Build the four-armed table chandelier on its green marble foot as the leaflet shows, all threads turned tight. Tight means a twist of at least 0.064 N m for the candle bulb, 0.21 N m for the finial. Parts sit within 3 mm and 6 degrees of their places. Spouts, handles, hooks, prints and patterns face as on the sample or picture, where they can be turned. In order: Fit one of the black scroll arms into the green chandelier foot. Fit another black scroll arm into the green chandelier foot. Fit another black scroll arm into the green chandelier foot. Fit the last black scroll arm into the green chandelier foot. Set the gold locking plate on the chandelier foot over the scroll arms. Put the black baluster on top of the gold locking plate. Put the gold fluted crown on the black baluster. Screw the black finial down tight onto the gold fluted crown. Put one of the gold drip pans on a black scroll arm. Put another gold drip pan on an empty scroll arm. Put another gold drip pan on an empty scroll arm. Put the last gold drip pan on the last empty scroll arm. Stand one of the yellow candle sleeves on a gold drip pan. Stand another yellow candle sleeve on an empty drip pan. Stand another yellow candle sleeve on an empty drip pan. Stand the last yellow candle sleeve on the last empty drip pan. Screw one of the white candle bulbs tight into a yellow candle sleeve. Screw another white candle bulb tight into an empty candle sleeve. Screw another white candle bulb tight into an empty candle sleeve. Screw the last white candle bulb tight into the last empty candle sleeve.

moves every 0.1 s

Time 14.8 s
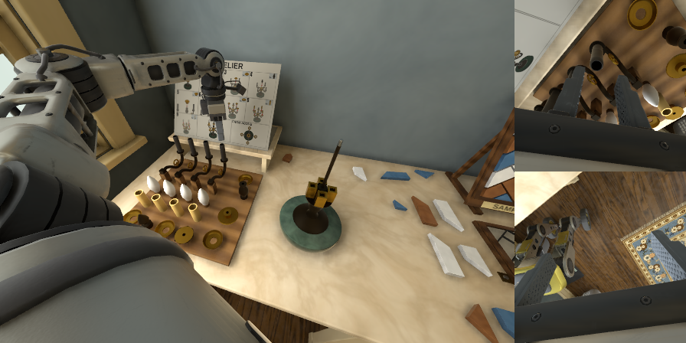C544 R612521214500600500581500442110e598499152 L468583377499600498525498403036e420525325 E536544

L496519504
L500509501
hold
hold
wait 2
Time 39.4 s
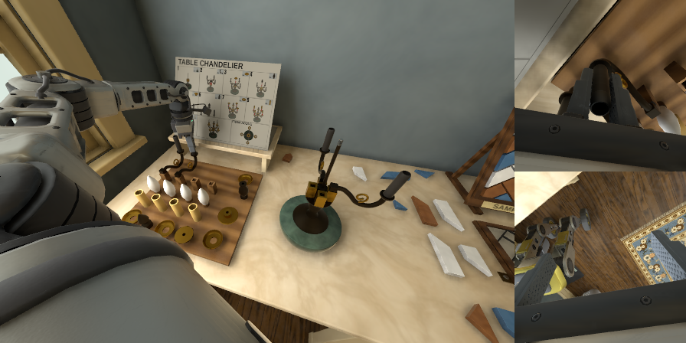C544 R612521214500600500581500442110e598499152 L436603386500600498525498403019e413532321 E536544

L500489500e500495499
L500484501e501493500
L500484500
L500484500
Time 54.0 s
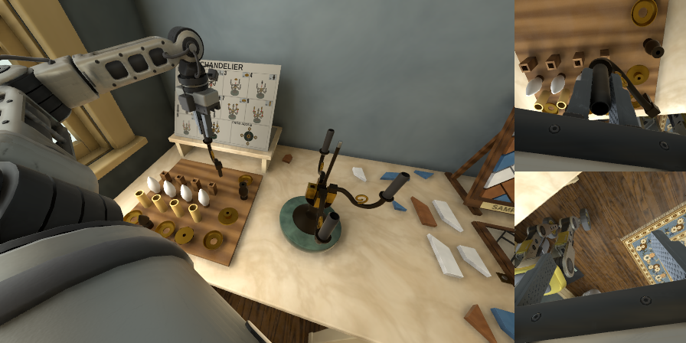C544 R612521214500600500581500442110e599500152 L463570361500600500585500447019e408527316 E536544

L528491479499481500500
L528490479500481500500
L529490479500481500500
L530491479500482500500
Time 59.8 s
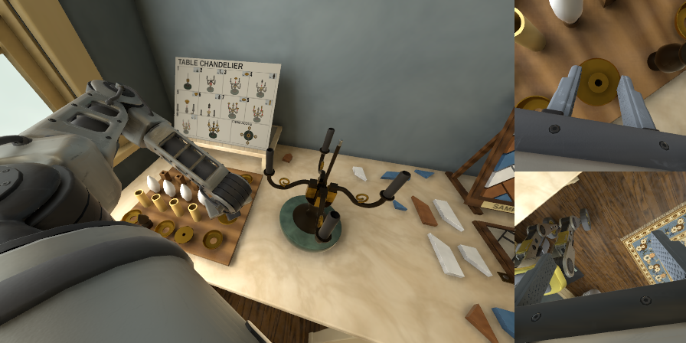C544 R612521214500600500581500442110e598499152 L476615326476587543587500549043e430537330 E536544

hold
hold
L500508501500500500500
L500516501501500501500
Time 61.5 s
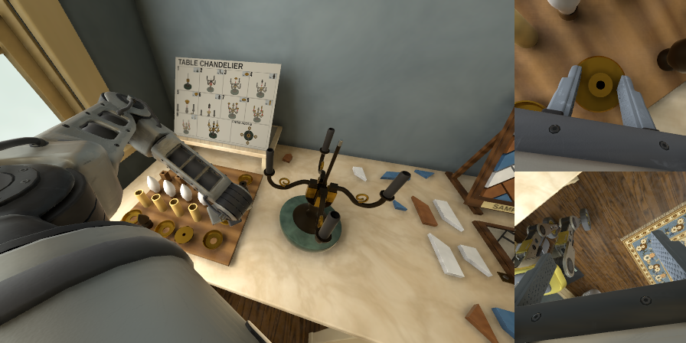C544 R612521214500600500581500442110e598499152 L476622327475586544587500549043e431542330 E536544

L500500500500500500460
L500500500500500500460
L500500500500500500476
hold
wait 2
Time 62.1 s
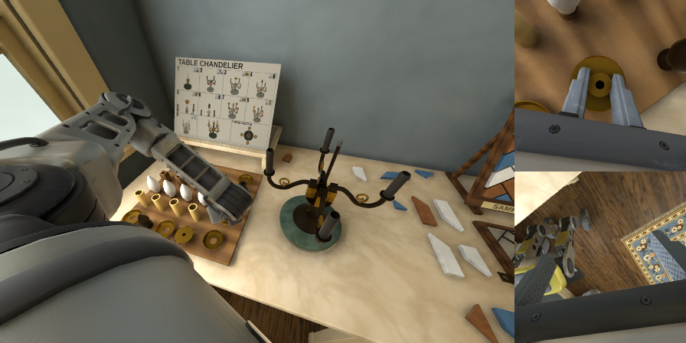C544 R612521214500600500581500442110e598499152 L476622327475586544587500549025e431542330 E536544

L503492499
L507482497
L517471493500501500500
L526463489500503500500
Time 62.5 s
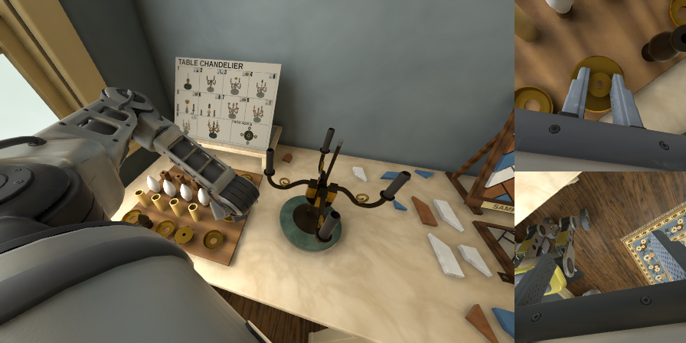C544 R612521214500600500581500442110e598499152 L481613325476587544588500547025e433541332 E536544

L532458488500505500500
L533457488500506500500e533482510
L533458488500507500500e536479508
L533458489500508500500e536472504
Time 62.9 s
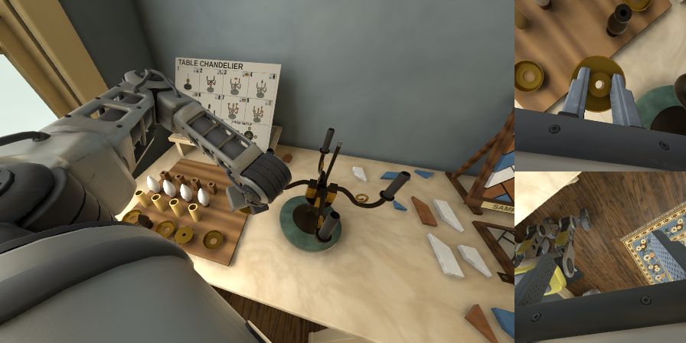C544 R612521214500600500581500442110e598499152 L496594319481587546592500538025e447533336 E536544

L533457489500509500500e536460501
L532455490500509500500e532447495
L530455491500509500500e526441488
L528454493500509500500e516449485
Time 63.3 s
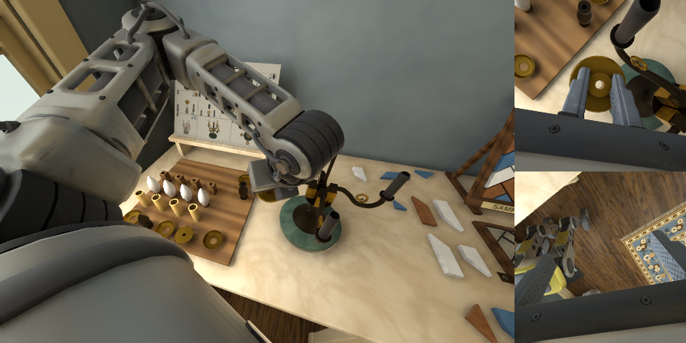C544 R612521214500600500581500442110e598500152 L510574315487586549597500525025e461512334 E536544

L527452495500509500500e510457483
L525451498500509500500e504462483
L523450501500508500500e499471486
L522451505500508500500e497474485
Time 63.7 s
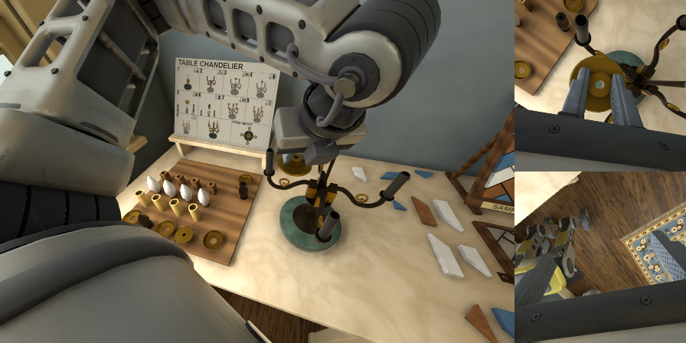C544 R612521214500600500581500442110e598499152 L521552315494587549599500512025e464495327 E536544

L526454510500508500500e500475484
L532459513500507499500e508482487
L540476514501507499500
L543494513501506500500
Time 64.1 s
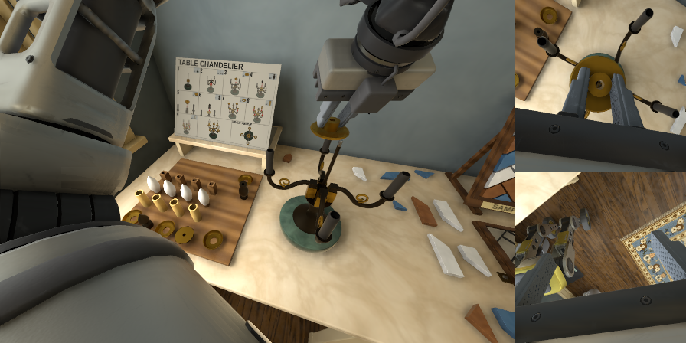C544 R612521214500600500581500442110e599500152 L536538321499587550600500501025e468488322 E536544

L531507509500504500500
L516513504
L505511502
hold
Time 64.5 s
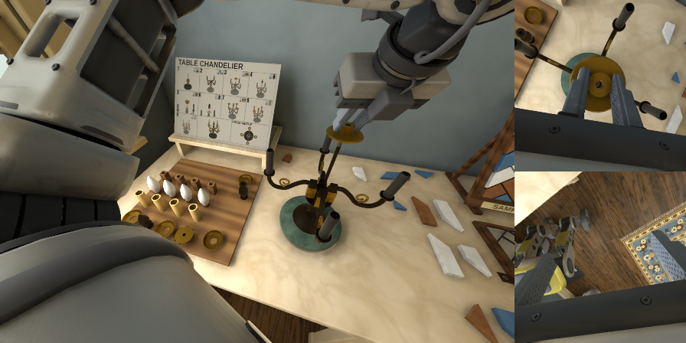C544 R612521214500600500581500442110e599500152 L543542323501587550600500499025e475490322 E536544

hold
hold
L499505499501500500500
L499510499
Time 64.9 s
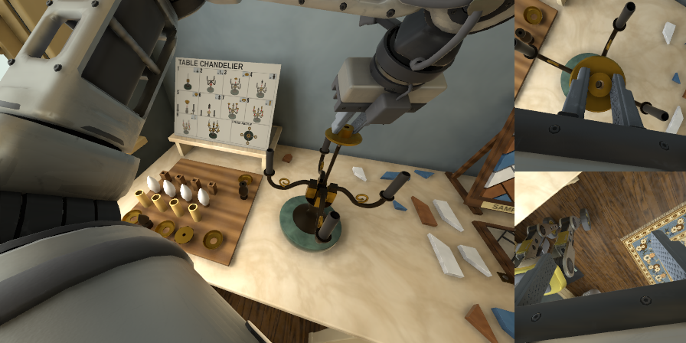C544 R612521214500600500581500442110e598500152 L542544323501586550600500499025e475491322 E536544

L500511500
L500510500
L500515500
L500521500
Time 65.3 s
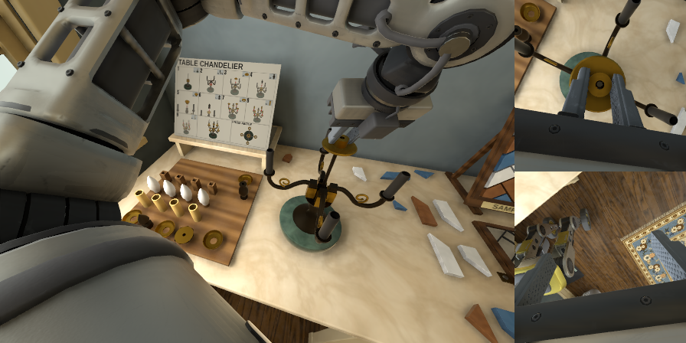C544 R612521214500600500581500442110e598500152 L542550323501586550600500499025e476493323 E536544

L500524500
L500526499
L500526499
L500527500
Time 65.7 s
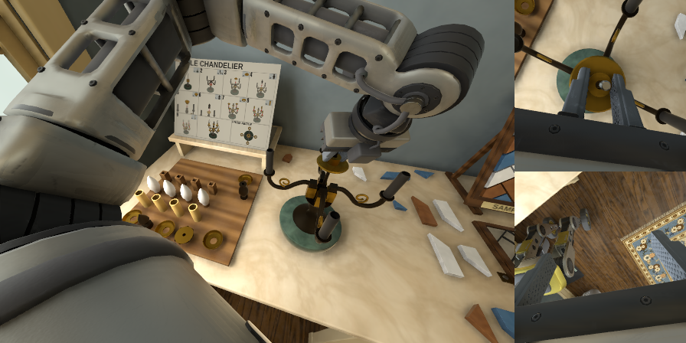C544 R612521214500600500581500442110e598500152 L542561323501586551600500499025e478498325 E536544

L500527500e507508502
L500526500
L500524500
L500522499
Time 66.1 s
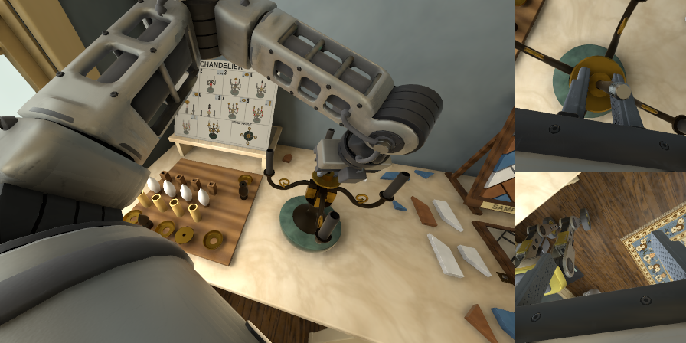C544 R612521214500600500581500442110e599500152 L542573323501586551600500499025e481502327 E536544

L500516499
L500510500
L500505500
hold
hold
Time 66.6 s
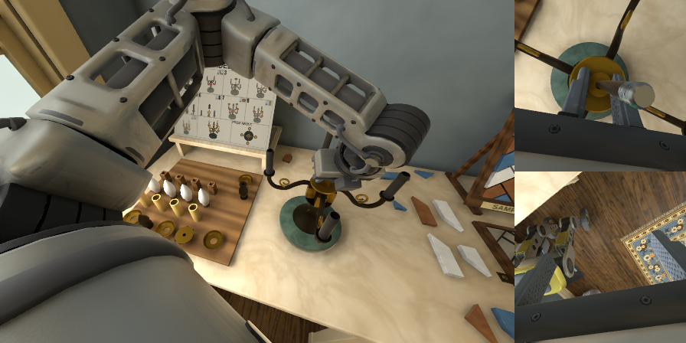C544 R612521214500600500581500442110e599500152 L543577323501586551600500499025e483505327 E536544

L500501500500500500518
hold
hold
hold
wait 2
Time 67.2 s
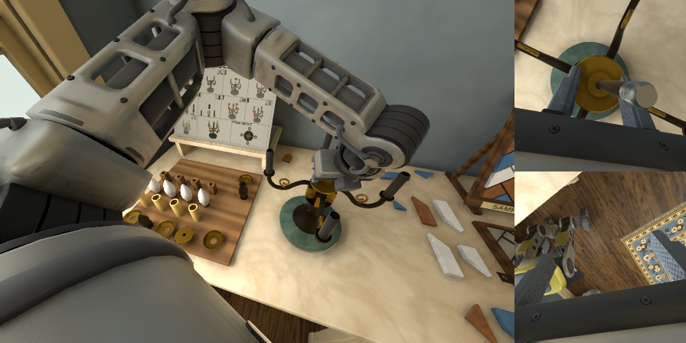C544 R612521214500600500581500442110e599500152 L542577323501586551600500499043e483505327 E536544

L500492500500500500509
L500482502
L501470508500501500500
L501461516500503500500
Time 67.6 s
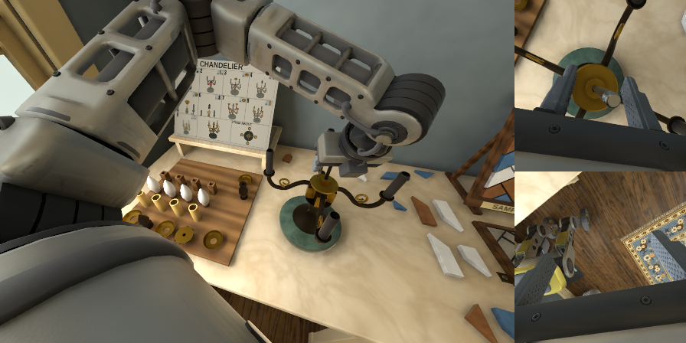C544 R612521214500600500581500442110e598500152 L543567325502586551600500497052e480502327 E536544

L494463526500505500500
L485470532500506500500
L472484532500507500500
L461496527500508500500e446505506
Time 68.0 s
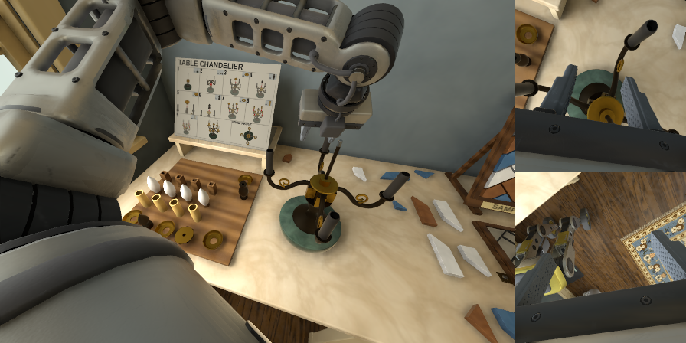C544 R612521214500600500581500442110e598500152 L536557337506586550599500489052e464499329 E536544

L455505521501509500500e442510503
L453510516501509500500e441516500
L453514513500509501500
L453516511500509501500
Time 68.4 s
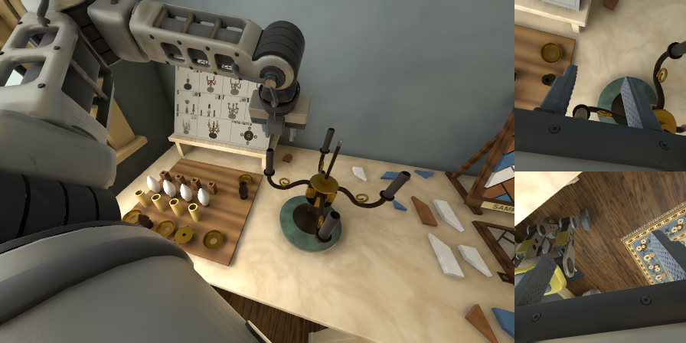C544 R612521214500600500581500442110e598500152 L513561345513586549596500473052e437506329 E536544

L454518509500509500500
L455521508500508500500
L460529506500508500500
L467537503499508501500
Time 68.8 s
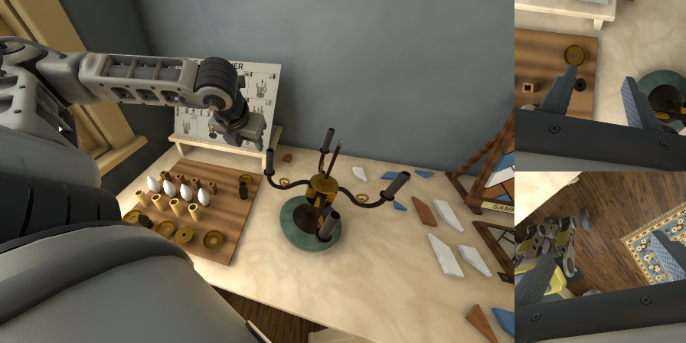C544 R612521214500600500581500442110e599500152 L494573347520586547592500460052e413521320 E536544

L479544501499508501500
L489549500500507500500
L495550499500506500500
L498546499500505500500
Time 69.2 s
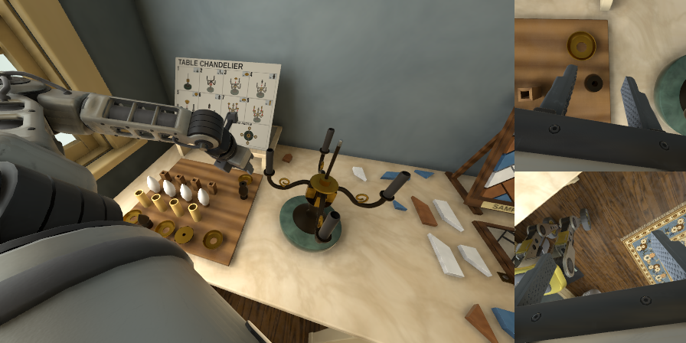C544 R612521214500600500581500442110e598500152 L489594347524587544587500451052e406530314 E536544

L500535500500503500500
L500522500500502500500
L500510499
hold
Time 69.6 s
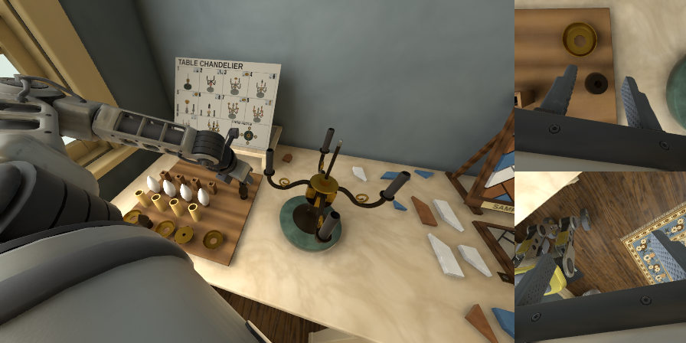C544 R612521214500600500581500442110e598500152 L489603347526586543586500449052e407531316 E536544

hold
hold
L501507501500499500500
Re500500500 L501515501e504506504
L500522501
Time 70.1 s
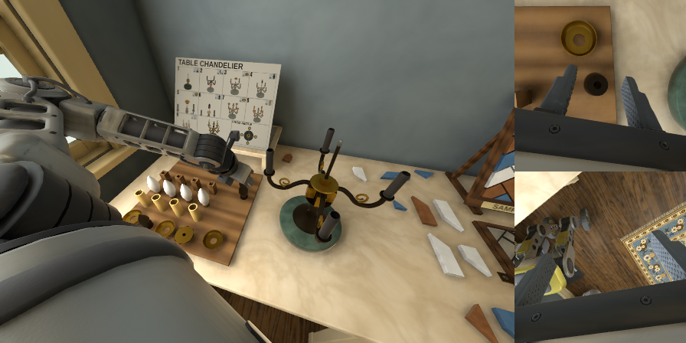C544 R612521214500600500581500442110e598500152 L490606347525586543586500449052e408533317 E536544

L499527500
L500527500
L500525499
L500519500
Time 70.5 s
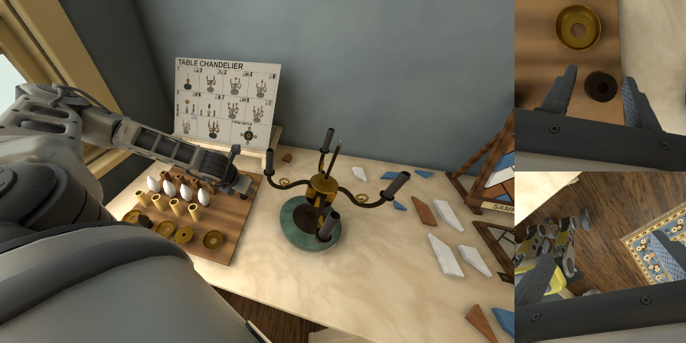C544 R612521214500600500581500442110e598500152 L489617347525586543586500449052e412535320 E536544

L500512500
L500506500
hold
hold
